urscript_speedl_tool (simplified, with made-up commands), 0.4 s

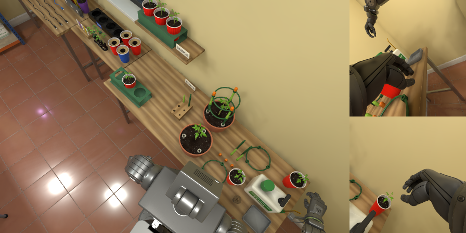R 630 987 78, 28 88 38, 53 -47 71, 13, tips 13 27 104, 20 52 105, 5 52 105, -9 34 55, -18 33 50. L 247 1252 107, 43 88 -18, -82 47 34, 15, tips 13 -26 104, 20 -53 105, 5 -53 105, -8 -34 56, -18 -33 50. Base. Camera 2091, 2 90 44, 100 -3 0

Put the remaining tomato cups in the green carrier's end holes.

right: speedl(in_tool([0.000, -0.001, -0.001, 0.00, 0.00, 0.00]), a=5)
right: rq_move(215)
right: set_thumb([0.000, 0.000, 0.000])
right: set_index([0.000, 0.000, 0.000])
right: set_middle([0.000, 0.000, 0.000])
right: set_ring([0.000, 0.000, 0.000])
right: set_little([0.000, 0.000, 0.000])
left: speedl(in_tool([0.000, 0.000, 0.000, 0.00, 0.00, 0.00]), a=5)
left: rq_move(209)
left: set_thumb([0.000, 0.000, 0.000])
left: set_index([0.000, 0.000, 0.000])
left: set_middle([0.000, 0.000, 0.000])
left: set_ring([0.000, 0.000, 0.000])
left: set_little([0.000, 0.000, 0.000])
set_base([-0.006, -0.091, 0.012])
